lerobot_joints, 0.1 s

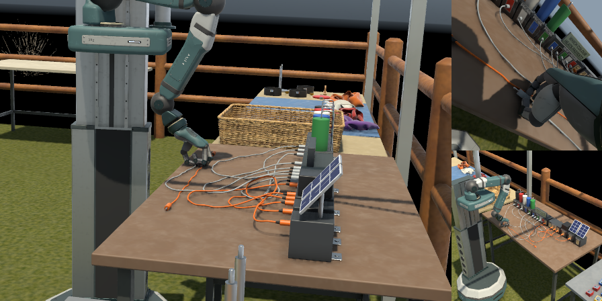R joints -76 86 124 -67 4, 121 308 -3, -4 2 -100, 30 95 1, 0, tips 18 38 105, 19 61 106, 6 44 73. Torso joints 878. Base. Camera 2191 356 498, -98 2 -21, 1 100 4
{"j1.pos": -75.6, "j2.pos": 85.6, "j3.pos": 124.0, "j4.pos": -67.0, "j5.pos": 3.6, "grip.pos": 0, "thumb_x.pos": 18.1, "thumb_y.pos": 37.6, "thumb_z.pos": 104.8, "index_x.pos": 18.7, "index_y.pos": 60.6, "index_z.pos": 106.1, "middle_x.pos": 6.2, "middle_y.pos": 43.8, "middle_z.pos": 73.2, "t1.pos": 878.2, "forward.pos": 0.0, "left.pos": 0.0, "turn_left.pos": 0.0}

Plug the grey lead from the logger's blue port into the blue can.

{"j1.pos": -75.6, "j2.pos": 85.8, "j3.pos": 123.8, "j4.pos": -66.6, "j5.pos": 3.5, "grip.pos": 0, "thumb_x.pos": 20.8, "thumb_y.pos": 57.1, "thumb_z.pos": 91.3, "index_x.pos": 22.2, "index_y.pos": 40.9, "index_z.pos": 94.2, "middle_x.pos": 6.4, "middle_y.pos": 43.3, "middle_z.pos": 70.7, "t1.pos": 877.9, "forward.pos": 0.0, "left.pos": 0.0, "turn_left.pos": 0.0}
